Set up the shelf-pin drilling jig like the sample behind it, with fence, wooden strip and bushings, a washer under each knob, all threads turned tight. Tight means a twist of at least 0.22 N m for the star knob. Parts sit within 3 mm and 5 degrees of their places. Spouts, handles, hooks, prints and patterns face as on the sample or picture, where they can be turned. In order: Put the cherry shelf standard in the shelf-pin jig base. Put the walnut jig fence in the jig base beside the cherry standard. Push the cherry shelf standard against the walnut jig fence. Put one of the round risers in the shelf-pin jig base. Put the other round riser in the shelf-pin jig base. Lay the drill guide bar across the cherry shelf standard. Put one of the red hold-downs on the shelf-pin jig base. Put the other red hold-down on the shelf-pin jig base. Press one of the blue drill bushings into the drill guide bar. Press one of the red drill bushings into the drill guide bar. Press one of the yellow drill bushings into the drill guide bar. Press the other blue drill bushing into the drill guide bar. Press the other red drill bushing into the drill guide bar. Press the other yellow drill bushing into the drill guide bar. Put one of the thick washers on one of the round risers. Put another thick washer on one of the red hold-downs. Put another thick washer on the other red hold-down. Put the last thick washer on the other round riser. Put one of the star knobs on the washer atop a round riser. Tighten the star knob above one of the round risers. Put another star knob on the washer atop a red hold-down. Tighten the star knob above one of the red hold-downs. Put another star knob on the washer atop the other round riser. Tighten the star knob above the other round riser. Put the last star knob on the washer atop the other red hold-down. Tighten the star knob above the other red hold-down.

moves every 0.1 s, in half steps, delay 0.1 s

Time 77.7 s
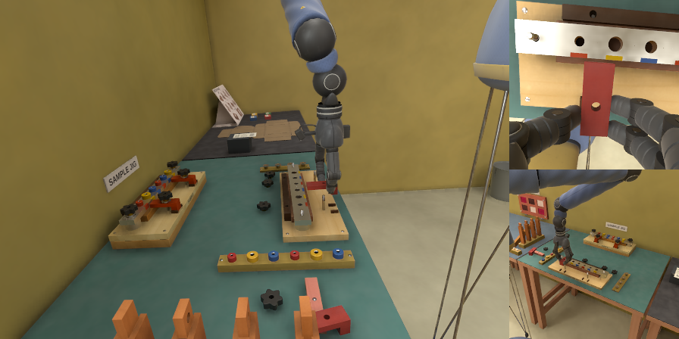C521 R541580426499600502505498600023t500477676i515524678m485523678e534437515

R501508496502500501500
R501508496
R501508498
R501508498
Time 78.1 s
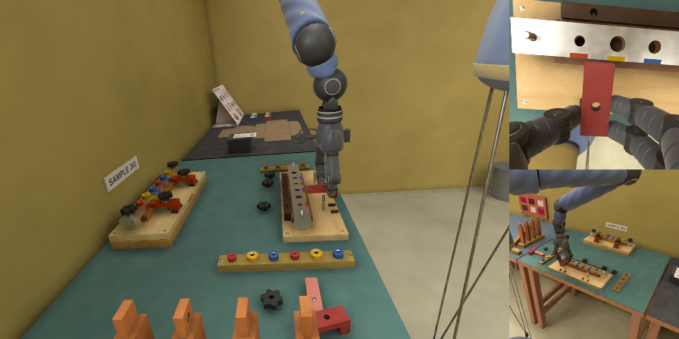C521 R541582426499600503505497600023t500477676i515524678m485523678e533440515

R501510498
R503510497
R503508497e510522514
R503508499e517534517
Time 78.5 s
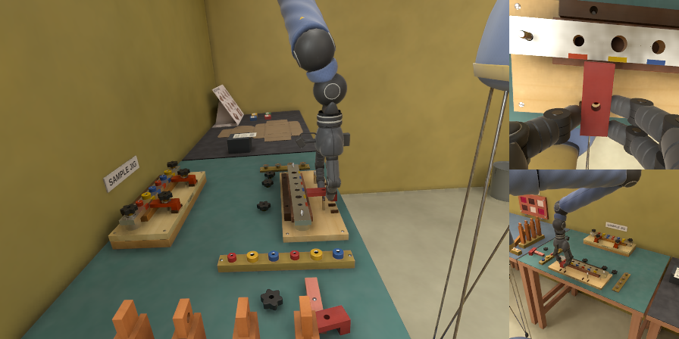C521 R541585426499600503505498600023t500477676i515524678m485523678e533442515

R501508498e518536521
R501508498e514530514
R501510498
R501508498
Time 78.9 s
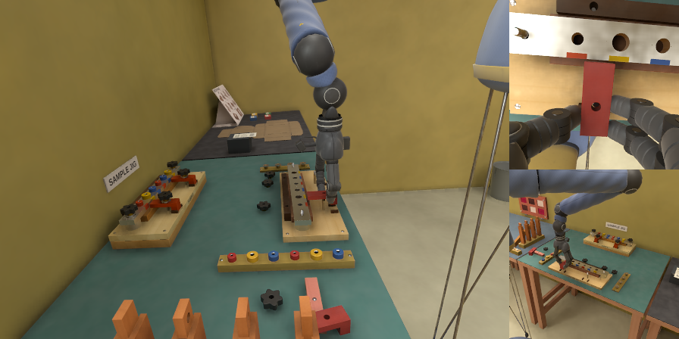C521 R541587426499600502505498600023t500477676i515524678m485523678e536449517

R501510496
R501508496
R503508499
R503508499
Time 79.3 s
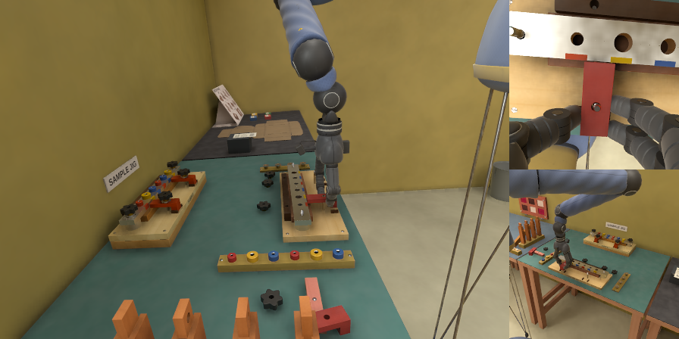C521 R541590426499600503505497600023t500477676i515524678m485523678e536451517

R501508496
R501508496
R501510498
R501508498t500528488i500475490
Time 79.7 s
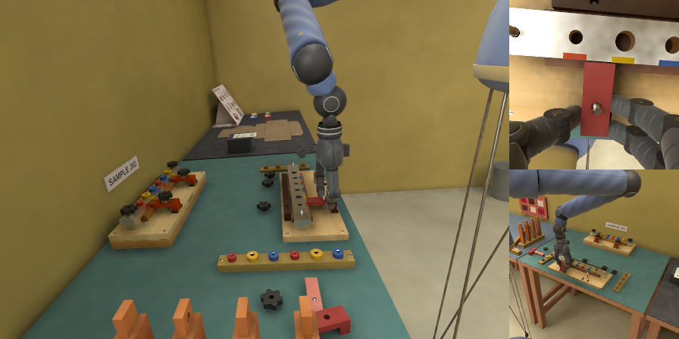C521 R541592426499600503505498600023t500478675i515524678m485523678e536453517

hold
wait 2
Rt500515495i500487496m500487496
R503496497t500501500i500500501m500499500
Rt500499500i500502500m500501500
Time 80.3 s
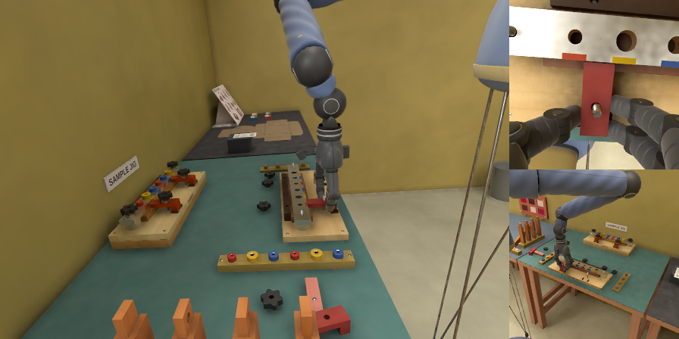C521 R541593426499600503505497600024t500477676i515523677m485523678e536453517

Rt500498500i500503500m500503500
R501498498t500497499i500503499m500503499
hold
Ri500501500m500502500
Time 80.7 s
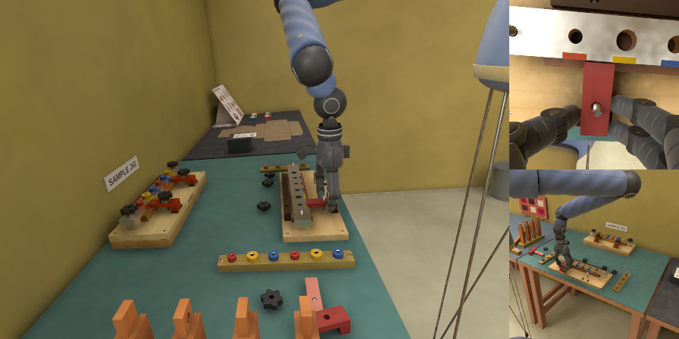C521 R541592426499600503505498600031t500474676i515527678m485526678e536453517

R501488498t500498500
R501468496t500498501
R503452497t500498501i500501500
R503450497
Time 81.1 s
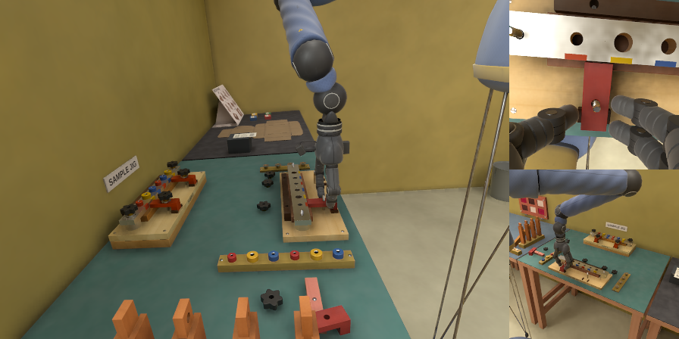C521 R541588426499600502505498600034t500471676i515528678m485528678e536451518

R503460499
R501480498m500501500
hold
R501498496
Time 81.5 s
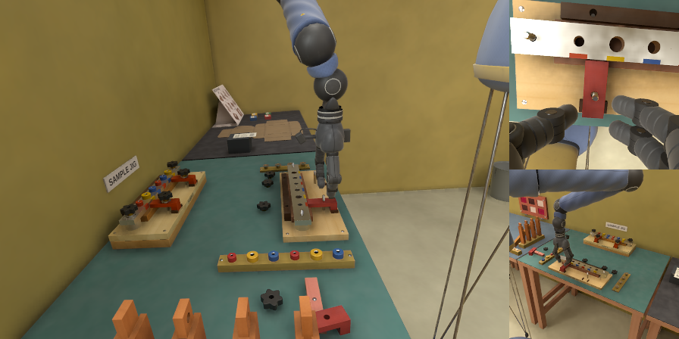C521 R541582426499600502505498600035t500470677i515529678m485528678e536446519

hold
Rt500497501i500502501m500502501
Rt500484505i500516504m500516504
Rt500462506i500537506m500532505
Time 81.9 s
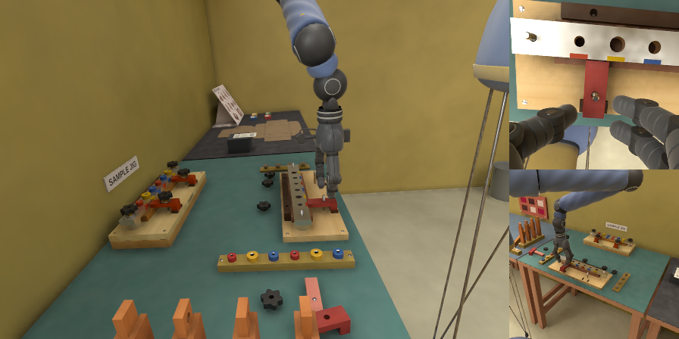C521 R541582426499600503505498600038t500469677i515530678m485530679e536446518

Rt500446500i500547502m500551501
Rt500453495i500543497m500547496
Rt500473494i500530494m500532494
Rt500488496
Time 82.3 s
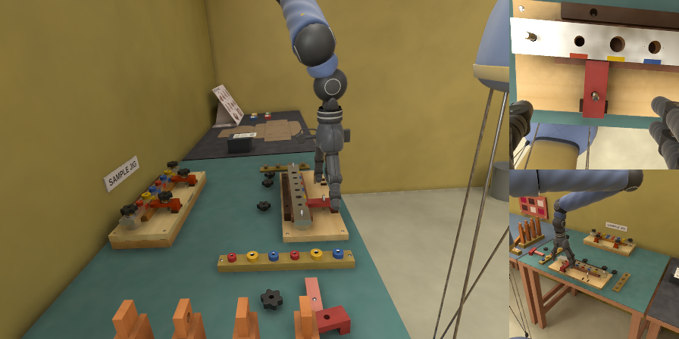C521 R541582426499600503505498600150t500412678i515583680m485585680e536446518

hold
Rm500502500
R501496496t500507500i500493500m500492500
R500494494500498500500t500512500i500488500m500487500
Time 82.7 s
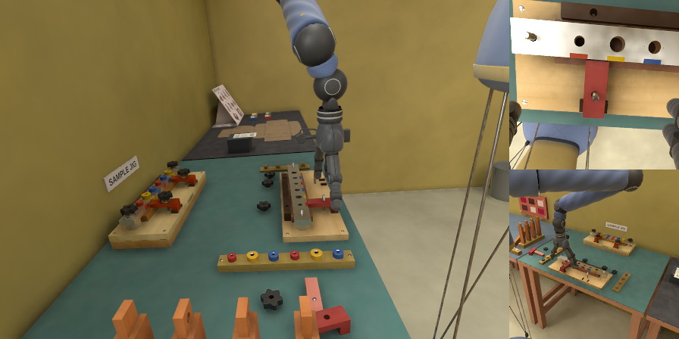C521 R541582426499600503505498600152t500408676i515590678m485591678e536446518

R499490491t500512500i500489500e499490497
R499490485t500510499i500490499m500489499
R497490478t500507500i500489500m500488500
R495490473500498500500t500506500i500489500m500488500
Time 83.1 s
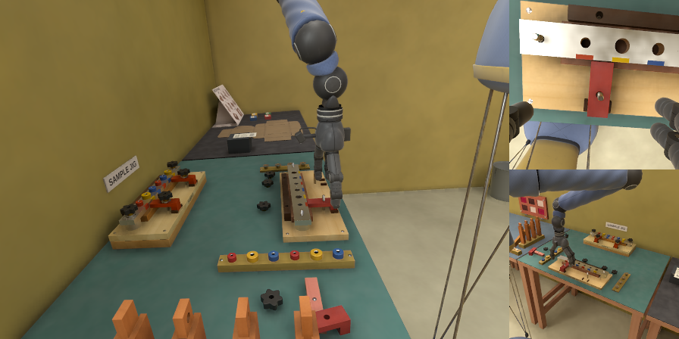C521 R541580423499600502504498600126t500424677i515573678m485572678e534444515

R494492468502496501500t500506500i500488500m500487500
R494494464502496501500t500507500i500489500m500488500
R495494460t500508500i500489500m500488500
R494494457500496500500t500508500i500488500m500488500
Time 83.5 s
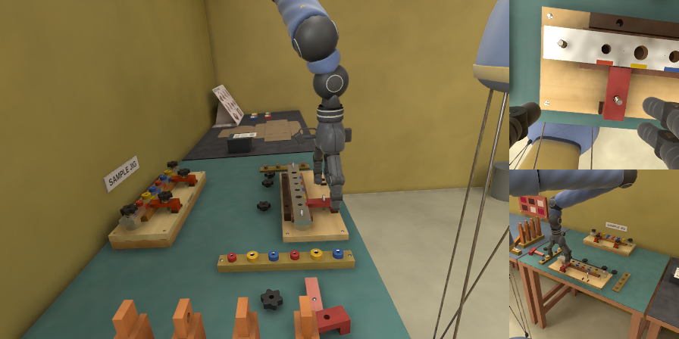C521 R539579417499600503502497600107t500431677i515561678m485559678e530444510

R495494456t500509500i500488500m500488498
R494496457500496500500t500509500i500488497m500488493e479498465
R492498457t500509500i500488491m500488488
R492498457500496500500t500510500i500488486m500487485
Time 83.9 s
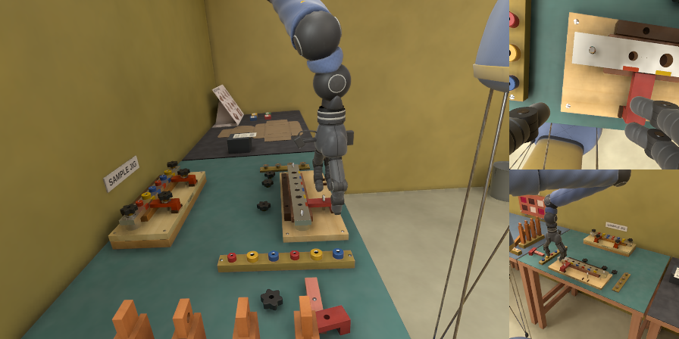C521 R537579407499600503499497600078t500442677i515544675m485541671e523444498

R494498457t500509500i500488485m500489489
R494498457500496500500t500511494i500489490m500490494
R492498457t500512488i500491495m500498498
R492498457500496500500t500512484i500498498m500496499
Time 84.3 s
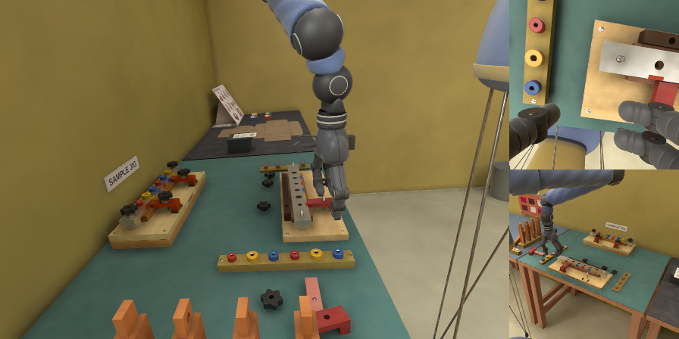C521 R536579398499600503497497600051t500456672i515530661m485530661e519445489

R494500457t500512487i500497500
R494500457500496500500t500510493i500498500
R492500457t500508497
R492500457499496502500t500498503i500497499m500496499e486498461
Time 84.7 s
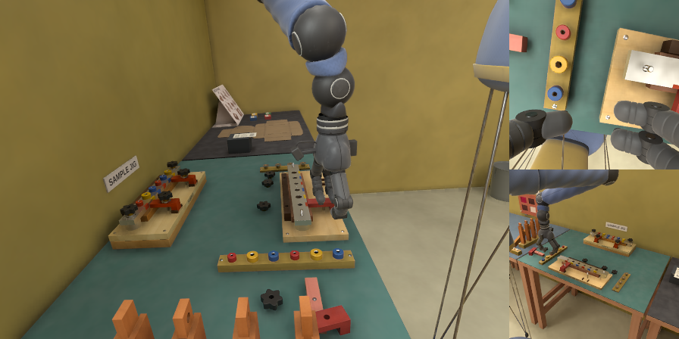C521 R534579390499600503494497600037t500468659i515528660m485528660e516446483

R492500457t500493502i500499500m500499500e487498459
R492500457500496500500t500502499e490508464
R494502457500496500500i500501500e491512467
R492500459t500506498m500501500
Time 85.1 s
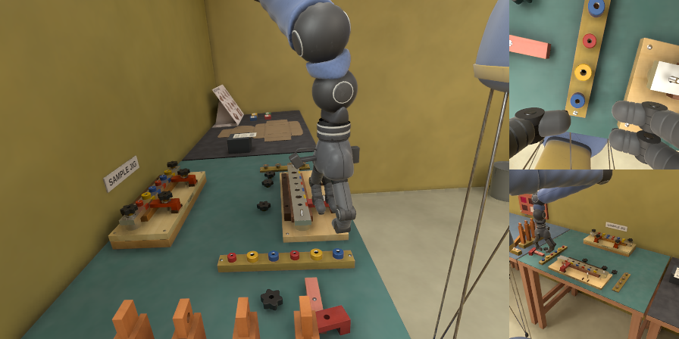C521 R532580381499600503491497600036t500467660i515526660m485526660e513447473

R494502457500496500500
R494502457
R494504457500496500500
R494504457
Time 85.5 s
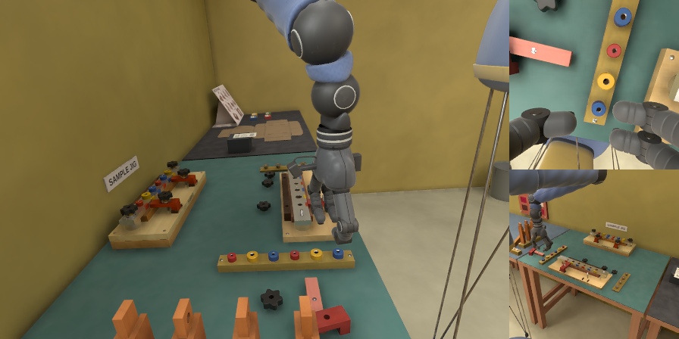C521 R530580372499600503489497599033t500471659i515527660m485527660e510448465

R492504457499498502500
R492502459499496502500
R494504457
R494504457502496501500
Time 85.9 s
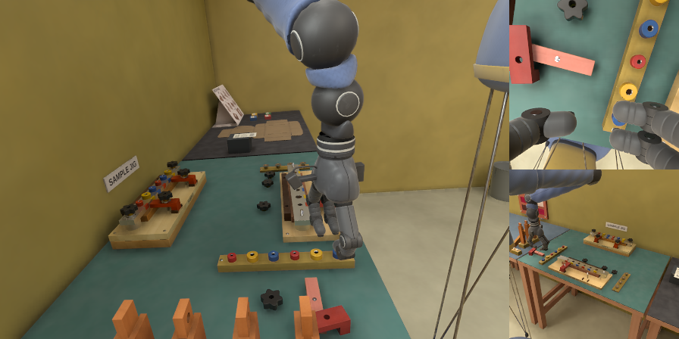C521 R528582363499600503486497599033t500471659i515527660m485527660e509450456

R493506459
R492506459500496500500
R493508459
R493508459500498500500
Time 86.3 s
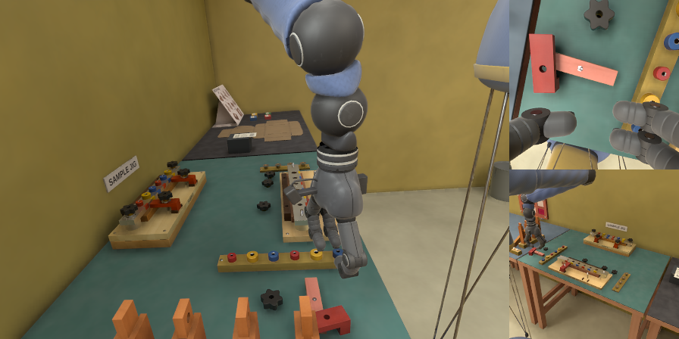C521 R526584353499600504484496599033t500471659i515527660m485527660e507452446

R494508457499496502500
R494510457e498506463
R493512459500496500500
R494514464
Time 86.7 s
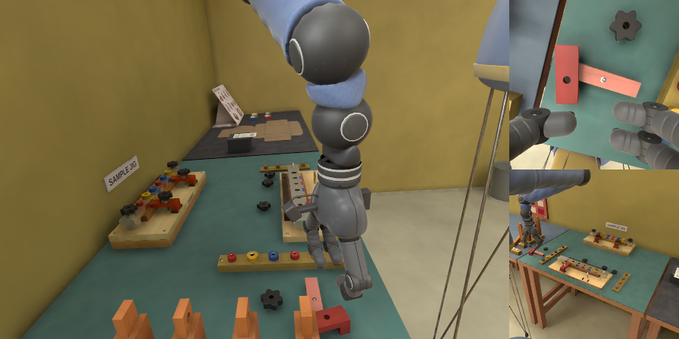C521 R525586346498600503482496598033t500471659i515527660m485527660e507454439

R495514466500498500500
R496514471
R497514478499498502500
R499516485
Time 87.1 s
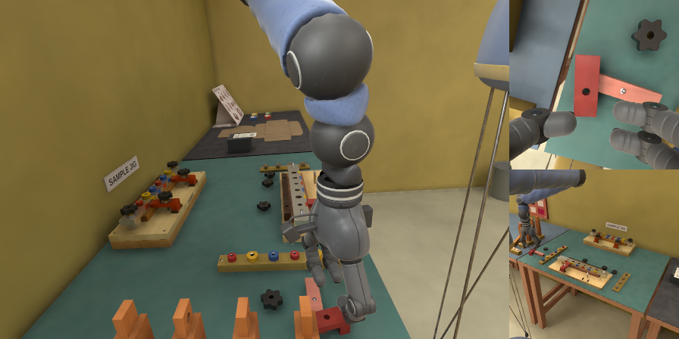C521 R523590339499600504480496598033t500471659i515527660m485527660e507457431

R500514489
R500510494
R501504498
hold
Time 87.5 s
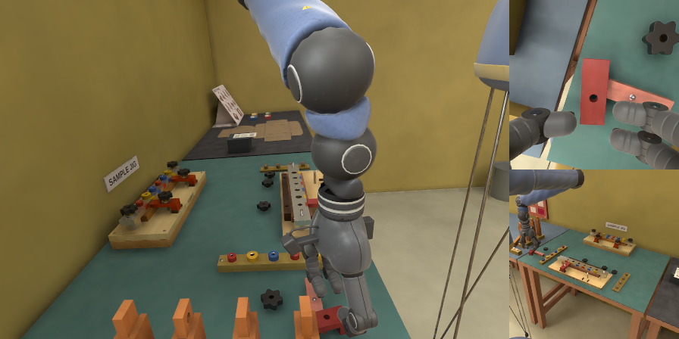C521 R523592337498600504480496598033t500471659i515527660m485527660e507459429

hold
R501516498
R501532498
R501534498
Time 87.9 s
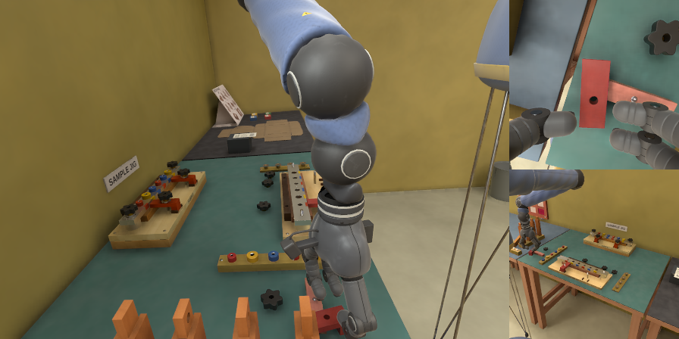C521 R523595337498600503480496598033t500471659i515527660m485527660e508460429

R503528499t500503500i500496500m500496500
R503516499t500504500i500495500m500495500
Rt500504500
R503500499t500499500i500496501m500499500
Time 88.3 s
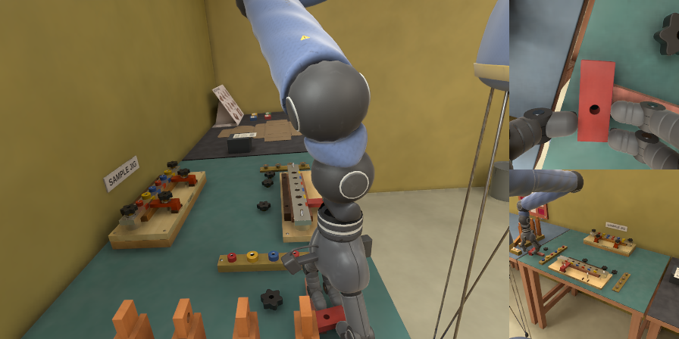C521 R523600338498600504480496598028t500474659i515524660m485524660e508464428

Rt500501499i500499500m500498499
Rt500507496i500495498m500494497
Rt500512494i500492496m500491496
R501498496t500512494i500491496m500490496
R503484499t500512495i500490496m500489496
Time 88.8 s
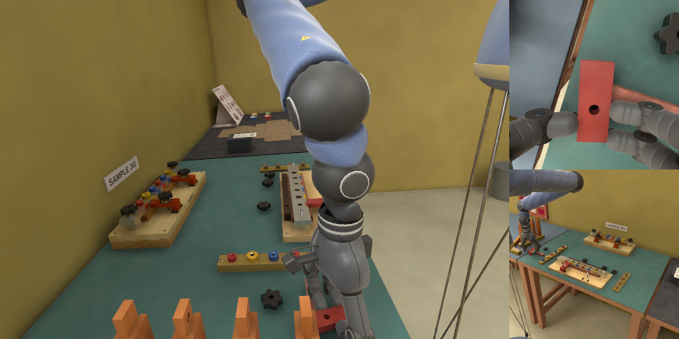C521 R523600338498600503480496598025t500475658i515523659m485522659e508464428

R504468508
R506454530t500512495
R511448557500504500500
R516452580
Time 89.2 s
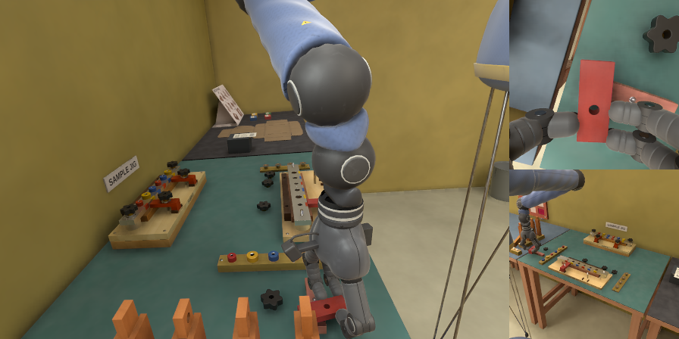C521 R524593342498600503480496598024t500475658i515522659m485522659e507458436

R517460593501506498500
R518468598501506498500
R517472600502506501500
R519476600502506501500e516472597
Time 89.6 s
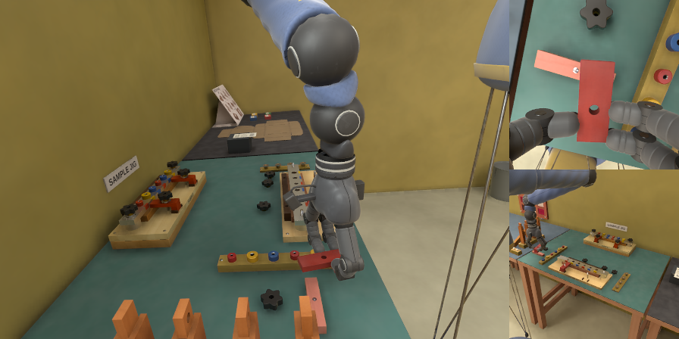C521 R527585362498600503484497599024t500475658i515522659m485522660e509451457

R520480599501506498500e522474599
R518482598501506498500e526478603
R518484598501506498500e533482603
R517486600503506499500e535482602
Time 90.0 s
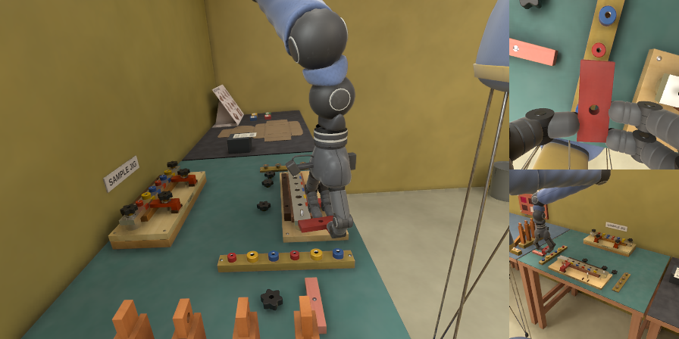C521 R531581385498600503489497599024t500475658i515522659m485522660e514446479

R519488600503506499500e541484604
R519490600501506498500e550484608
R517488600500506500500e557480608
R519490600502506501500
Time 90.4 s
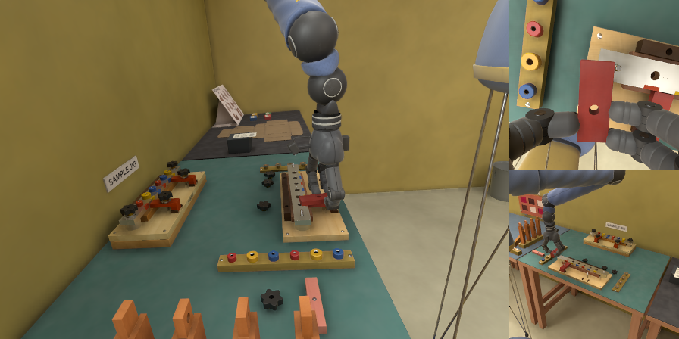C521 R534579407499600503493497600024t500475658i515522659m485522660e525442502

R519492600503506499500
R519492600501506498500
R519496600500506500500e582486604
R519496600502506501500
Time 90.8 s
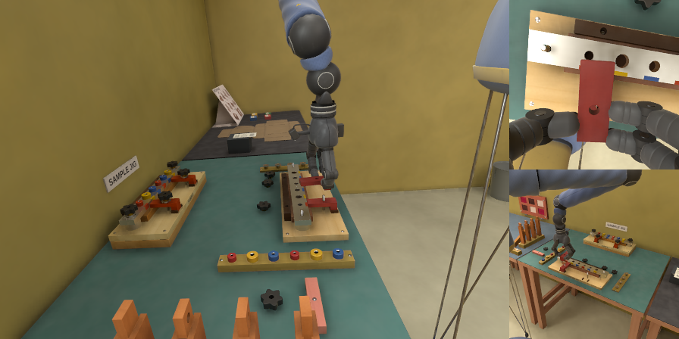C521 R538578427499600503497497600024t500475658i515522659m485522660e536440519

R517498600503506499500
R519500600501506498500
R519502600500506500500e604494589
R518508598502506501500e602494575
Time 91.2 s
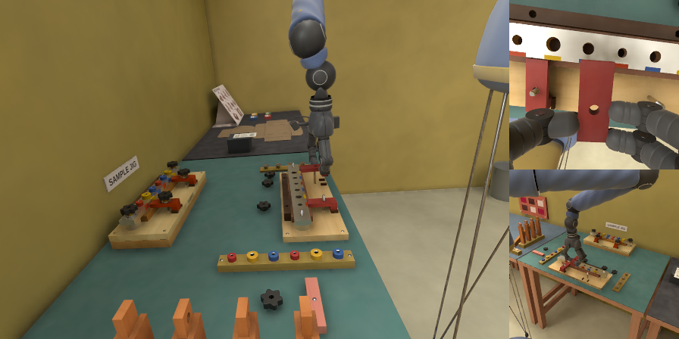C521 R542578453500600503502497600024t500475658i515522659m485522660e562437544

R516510586502506501500
R513516564e581526553
R505512538502502501500
R505512517e533528520
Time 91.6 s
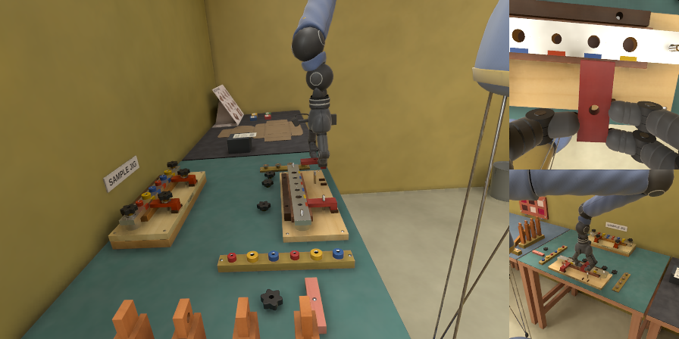C521 R544581470499600503506497600024t500475658i515522659m485522660e577440554

hold
hold
hold
hold
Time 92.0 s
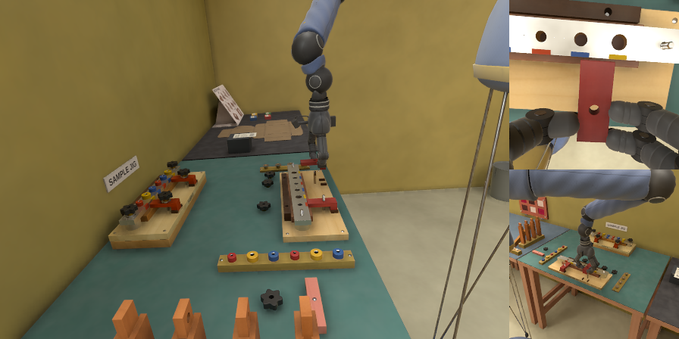C521 R544582471499600504506496600024t500475658i515522659m485522660e579442555

R503502499e514512509
R502506501498502499500e522520510
R502510501e522524510
R503510499500500500500e516524508
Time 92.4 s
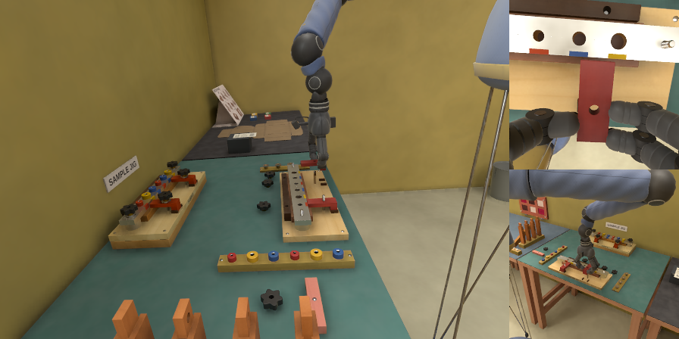C521 R545584472500600503507497600024t500475658i515522659m485522660e581446556

R501508496e511518506
R499506496e508514503
R501508496e506510502
R501508496
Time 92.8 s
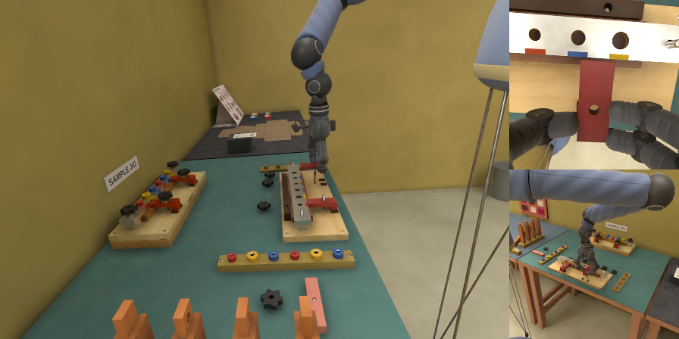C521 R544586472500600503506497600024t500475658i515522659m485522660e581448556

R501508498
R503508499
R503508499
R501508498
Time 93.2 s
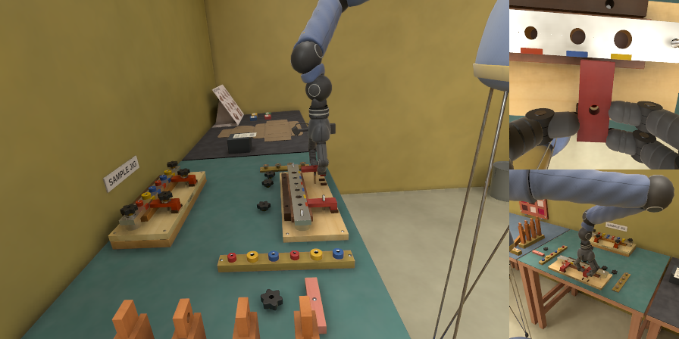C521 R545589472500600503506497600024t500475658i515522659m485522660e581450556

R501510498
R501510496
R501508496
R501506496
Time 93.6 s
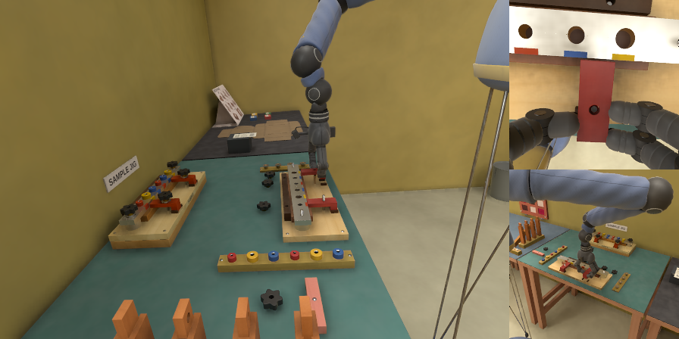C521 R544591472500600503506497600024t500475658i515522659m485522660e581451555

R503508499
R503508499
R501508498
R501508496
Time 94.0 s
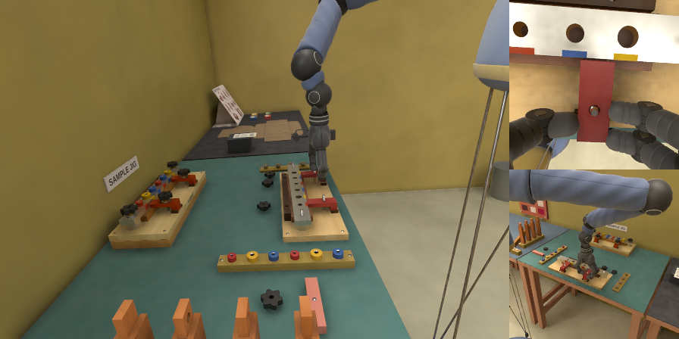C521 R544593472500600503506497600024t500475658i515522659m485522660e581453555

R501510496
R501508498
R503504499
hold
